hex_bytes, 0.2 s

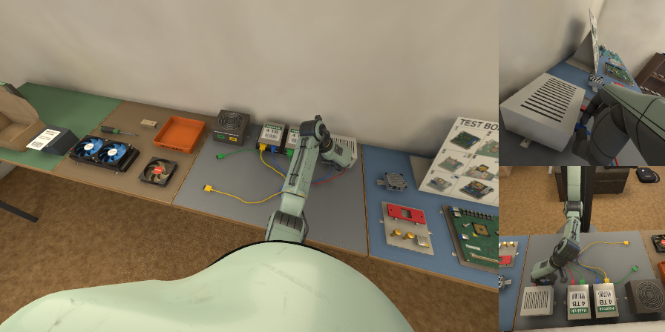R 360 704 536, 11 97 22, 94 -3 -34, 2, tips 22 41 129, 24 69 132, 8 54 76, -13 52 68. Base. Head 23 54. Camera 743, 0 81 59, 100 0 0

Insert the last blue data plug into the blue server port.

82180B80A7ED81A7A7FFF800800800800800800800800800800800800800800800800800
